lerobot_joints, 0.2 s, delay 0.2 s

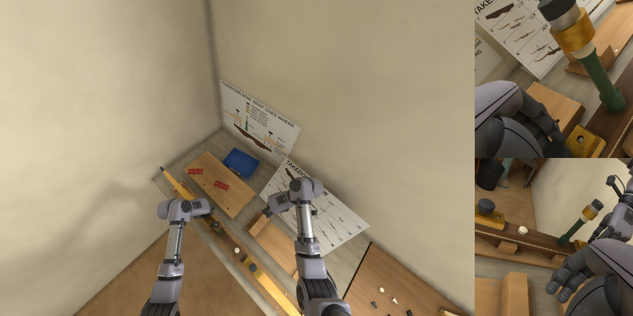R joints 14 -1 90 38 -110 -93, 430 -170 181, 0 0 -100, -25 97 0, 47, tips 15 16 124, 23 78 125, 5 78 126, -11 40 66, -27 38 59. L joints 4 -2 91 32 -81 -69, 435 156 117, -1 0 -100, -39 92 0, 24, tips 15 -27 124, 22 -66 125, 5 -66 125, -12 -43 56, -28 -40 51. Torso joints 719. Base. Head 0 58. Camera 229 0 968, 53 0 -85, 0 -100 0
{"right_j1.pos": 14.4, "right_j2.pos": -0.7, "right_j3.pos": 90.2, "right_j4.pos": 37.9, "right_j5.pos": -110.2, "right_j6.pos": -92.6, "right_grip.pos": 49, "right_thumb_x.pos": 14.7, "right_thumb_y.pos": 15.7, "right_thumb_z.pos": 124.3, "right_index_x.pos": 23.3, "right_index_y.pos": 78.1, "right_index_z.pos": 125.3, "right_middle_x.pos": 5.0, "right_middle_y.pos": 78.0, "right_middle_z.pos": 125.6, "right_ring_x.pos": -11.3, "right_ring_y.pos": 40.2, "right_ring_z.pos": 65.7, "right_little_x.pos": -27.0, "right_little_y.pos": 37.6, "right_little_z.pos": 59.4, "left_j1.pos": 4.4, "left_j2.pos": -2.5, "left_j3.pos": 90.6, "left_j4.pos": 31.8, "left_j5.pos": -81.0, "left_j6.pos": -68.5, "left_grip.pos": 25, "left_thumb_x.pos": 15.1, "left_thumb_y.pos": -27.2, "left_thumb_z.pos": 123.7, "left_index_x.pos": 22.1, "left_index_y.pos": -65.8, "left_index_z.pos": 125.4, "left_middle_x.pos": 5.0, "left_middle_y.pos": -65.9, "left_middle_z.pos": 124.8, "left_ring_x.pos": -11.8, "left_ring_y.pos": -42.9, "left_ring_z.pos": 55.8, "left_little_x.pos": -27.7, "left_little_y.pos": -39.9, "left_little_z.pos": 51.2, "t1.pos": 718.7, "forward.pos": 0.0, "left.pos": 0.0, "turn_left.pos": 0.0, "pan.pos": 0.0, "tilt.pos": 57.9}

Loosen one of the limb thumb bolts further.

{"right_j1.pos": 14.3, "right_j2.pos": -0.7, "right_j3.pos": 90.3, "right_j4.pos": 37.8, "right_j5.pos": -110.2, "right_j6.pos": -92.6, "right_grip.pos": 49, "right_thumb_x.pos": 14.7, "right_thumb_y.pos": 15.4, "right_thumb_z.pos": 124.4, "right_index_x.pos": 23.1, "right_index_y.pos": 78.3, "right_index_z.pos": 125.3, "right_middle_x.pos": 5.0, "right_middle_y.pos": 78.1, "right_middle_z.pos": 125.5, "right_ring_x.pos": -11.5, "right_ring_y.pos": 40.4, "right_ring_z.pos": 65.7, "right_little_x.pos": -27.3, "right_little_y.pos": 37.5, "right_little_z.pos": 58.7, "left_j1.pos": 0.9, "left_j2.pos": -3.7, "left_j3.pos": 94.3, "left_j4.pos": 28.0, "left_j5.pos": -75.1, "left_j6.pos": -59.7, "left_grip.pos": 9, "left_thumb_x.pos": 16.6, "left_thumb_y.pos": -44.4, "left_thumb_z.pos": 118.7, "left_index_x.pos": 21.1, "left_index_y.pos": -54.9, "left_index_z.pos": 122.1, "left_middle_x.pos": 5.0, "left_middle_y.pos": -57.2, "left_middle_z.pos": 121.7, "left_ring_x.pos": -11.7, "left_ring_y.pos": -42.8, "left_ring_z.pos": 55.6, "left_little_x.pos": -27.3, "left_little_y.pos": -39.4, "left_little_z.pos": 51.4, "t1.pos": 718.8, "forward.pos": 0.0, "left.pos": 0.0, "turn_left.pos": 0.0, "pan.pos": 0.0, "tilt.pos": 57.9}
